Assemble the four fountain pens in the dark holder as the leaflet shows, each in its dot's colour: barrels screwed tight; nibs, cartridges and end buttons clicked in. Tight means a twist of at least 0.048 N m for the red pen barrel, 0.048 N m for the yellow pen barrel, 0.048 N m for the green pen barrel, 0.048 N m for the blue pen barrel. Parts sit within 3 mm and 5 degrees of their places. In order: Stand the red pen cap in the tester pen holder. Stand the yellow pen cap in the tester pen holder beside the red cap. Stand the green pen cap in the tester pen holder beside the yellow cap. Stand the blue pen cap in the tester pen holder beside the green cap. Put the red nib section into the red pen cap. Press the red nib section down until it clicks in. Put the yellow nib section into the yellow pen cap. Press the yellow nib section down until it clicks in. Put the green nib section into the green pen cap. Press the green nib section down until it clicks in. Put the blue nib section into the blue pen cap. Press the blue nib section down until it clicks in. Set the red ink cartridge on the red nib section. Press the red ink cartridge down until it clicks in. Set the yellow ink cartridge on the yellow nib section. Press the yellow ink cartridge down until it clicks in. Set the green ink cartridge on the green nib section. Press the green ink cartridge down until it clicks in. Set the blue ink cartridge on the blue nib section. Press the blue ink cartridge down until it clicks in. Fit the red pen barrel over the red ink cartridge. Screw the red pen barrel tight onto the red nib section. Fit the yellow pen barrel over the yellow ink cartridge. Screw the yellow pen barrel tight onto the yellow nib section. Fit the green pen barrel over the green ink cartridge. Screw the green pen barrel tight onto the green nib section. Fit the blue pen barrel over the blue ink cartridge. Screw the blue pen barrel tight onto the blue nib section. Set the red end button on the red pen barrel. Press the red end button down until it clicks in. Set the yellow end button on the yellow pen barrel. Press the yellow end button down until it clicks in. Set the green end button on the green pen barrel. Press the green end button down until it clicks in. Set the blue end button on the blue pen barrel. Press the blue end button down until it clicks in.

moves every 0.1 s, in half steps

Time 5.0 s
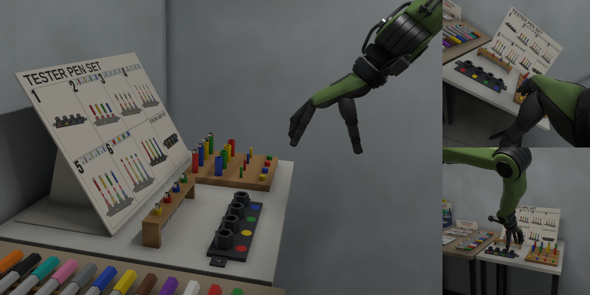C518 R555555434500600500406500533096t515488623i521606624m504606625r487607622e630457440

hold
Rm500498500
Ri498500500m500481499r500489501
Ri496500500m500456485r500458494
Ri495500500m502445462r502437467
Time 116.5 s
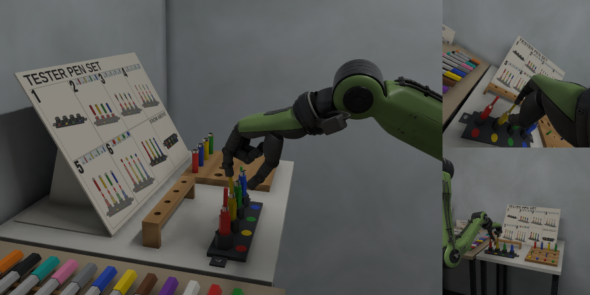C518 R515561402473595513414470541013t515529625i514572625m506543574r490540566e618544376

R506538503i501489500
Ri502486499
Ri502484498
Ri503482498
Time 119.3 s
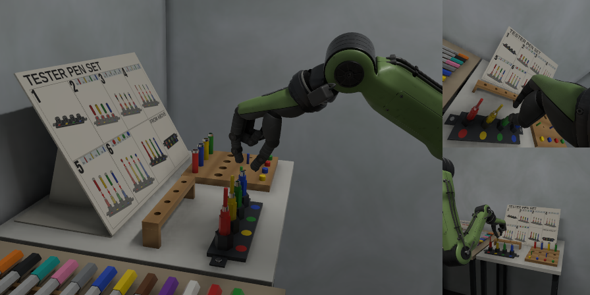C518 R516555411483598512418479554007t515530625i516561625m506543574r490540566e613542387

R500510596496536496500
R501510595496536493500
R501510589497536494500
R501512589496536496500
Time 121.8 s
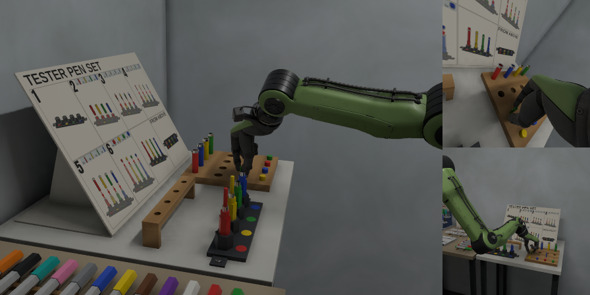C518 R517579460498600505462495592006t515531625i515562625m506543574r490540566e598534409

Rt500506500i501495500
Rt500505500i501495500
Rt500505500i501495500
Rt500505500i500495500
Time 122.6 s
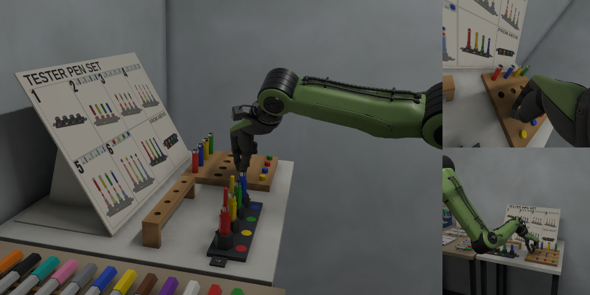C518 R517578460498600505462495592000t515539625i516556625m506544572r490540564e598534409

Rm500500497r500500497
Ri501491498m500500497r500500497
R499498499
R499490499500502500500m500500497r500500497
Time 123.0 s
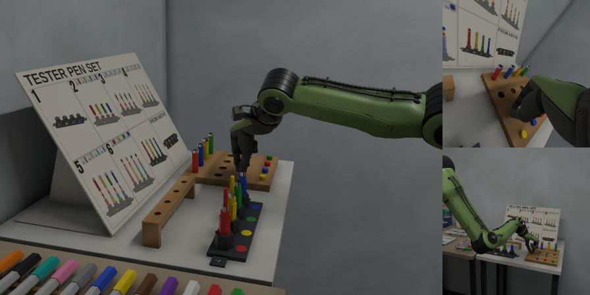C518 R517578460498600505462495592000t515540625i516556626m506544569r490540560e598534409

R500478500500506500500
R501464499500508500500t501507498i501493498m500500497r500501499
R499454493500508500500t501506498i501494498m500500499
R497442476m500500501r500501501
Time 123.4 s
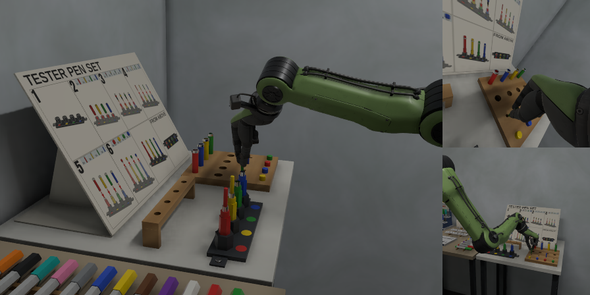C518 R517572459498600505466495594000t515539625i516556626m506544566r490541559e597533410

R495434453500498500500
R494438426500486500500r500500501
R493450411500476500500
R492462404499468499500
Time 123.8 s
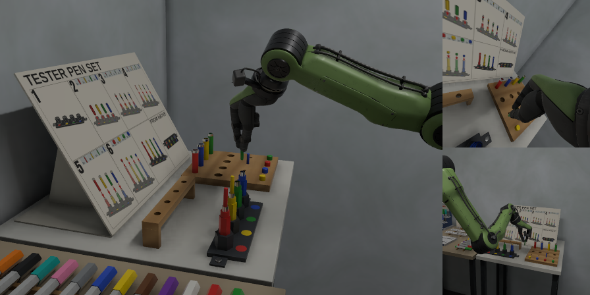C518 R516560446498600505459494591000t515539625i516556626m506544567r490541560e598535408

R492472404499466499500t501508498i501493498
R491478405499464499500i501492497
R492484409500464500500t501509497i501491497m500500499r500501499
R492490418500466500500i501492497m500501498
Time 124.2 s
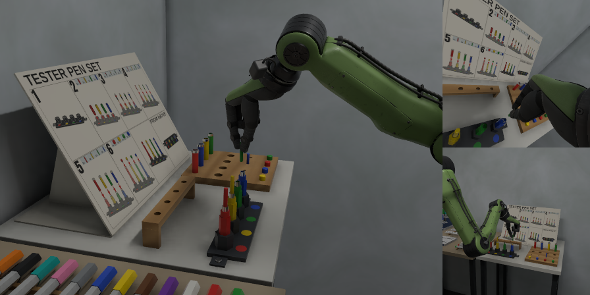C518 R515554427497600505438494578000t515539625i516555626m506544567r490541560e598540399

R492496430500472500500
R495510453499480499500t501507498i501494498
R495518474500488500500t501506498m500499501
R499518490r500499501
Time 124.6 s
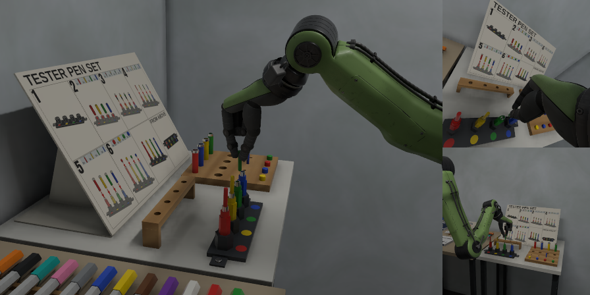C518 R513555417497600504426495567000t515539625i516555626m506544566r490542559e599543391

R500508497m500499502
hold
R499500499500500500500
R499500499
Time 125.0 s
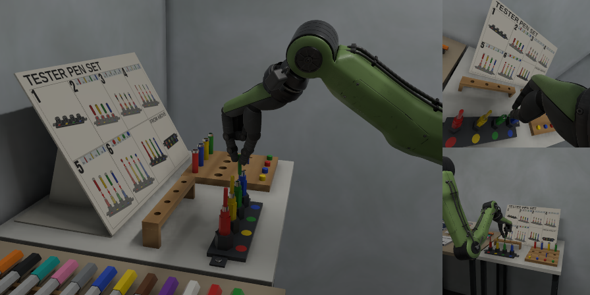C518 R514557417496600504426494567000t515539625i516555626m506543568r490541560e599543390

hold
hold
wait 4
R499500499500502506500
R499504499500504511500
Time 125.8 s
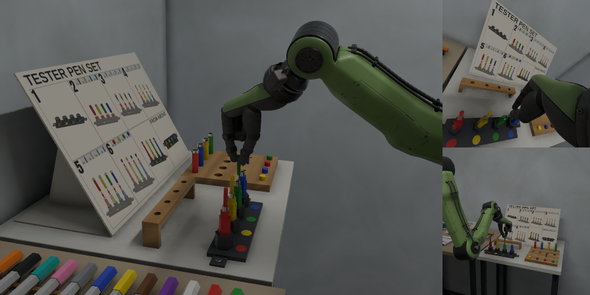C518 R513557417494600504426493567000t515539625i516555626m506544568r490541560e600543390

R500510500498502510500
R501514499
R500516500
R499516499500498500500
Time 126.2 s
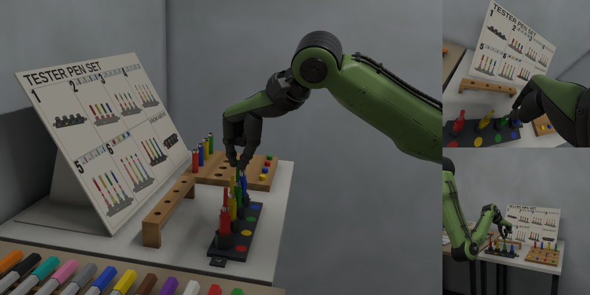C518 R513559417491600503427491568000t515539625i516555626m506544568r490541560e603543389

R500514500
R500512500500498500500
hold
hold
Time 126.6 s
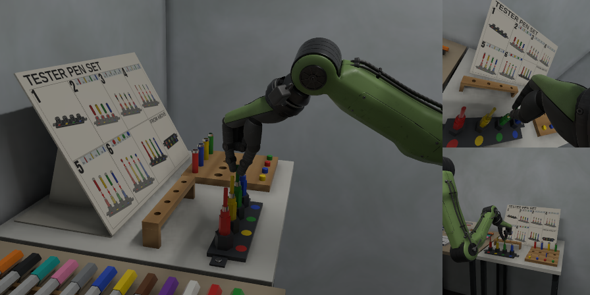C518 R513561416491600503426491567000t515539625i516555626m506544568r490541560e604543389

hold
Rt501503499i500497499
Rt500501500i500499500
R500498500t500499500i500502500
R500494500501498501500t500497500i500503500
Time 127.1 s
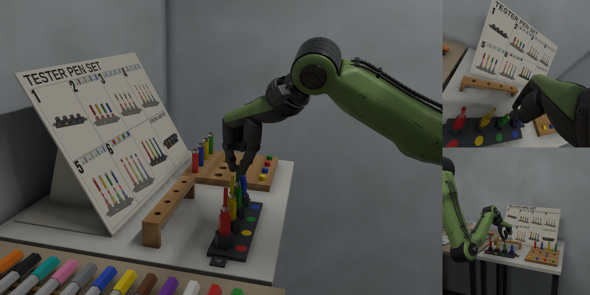C518 R513561416491600503426491567000t515537625i516557626m506544568r490541560e604543389

R501484499507494504500t500496500i500504500
R503476497511488509500t500492500i499507500m500500502r500500502
R512478492514484512500m500499503r500499504
R520488489514484512500m500500504r500499504
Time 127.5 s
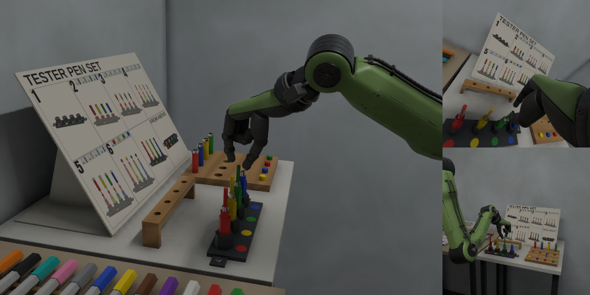C518 R514557416484598510422481559008t514530625i515563626m506543570r490541563e608542390

R520500489512484510500r500499504
R514508492510486507500m500500502
R509512495504492504500m500500502
R503512497501496501500
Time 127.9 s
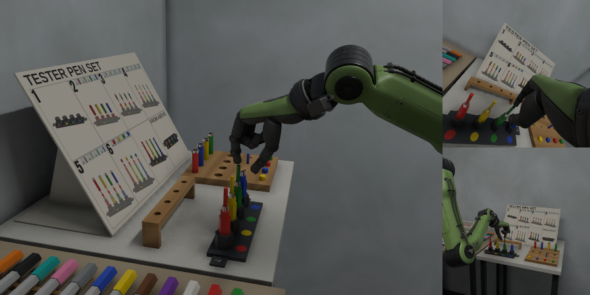C518 R517558415479597514418474552010t515529625i515564626m506543573r490540566e618540390

R501512499
R501514499500498500500i500500499
R504520502
R506528503i500499499
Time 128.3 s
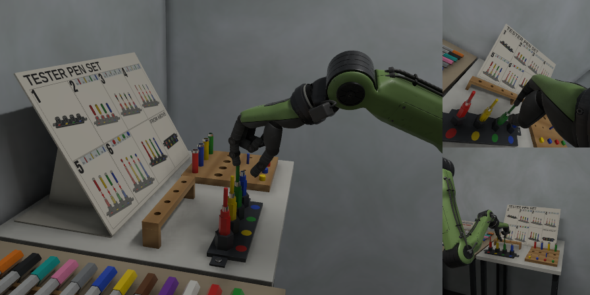C518 R517560414477596514418473550011t515529625i515567625m506543574r490540566e619540390

R507536504499498499500i500498500
R508542503i500496500
R508540503i501493500
R508538503i501488499
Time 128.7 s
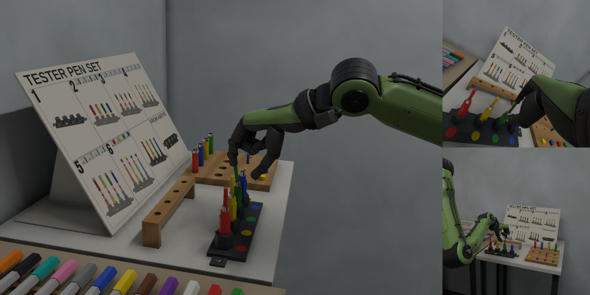C518 R517561415474595515418470548015t514529625i514574626m506543574r490540566e622539391

Ri502486499
Ri502483498
Ri503482498
Ri503481497
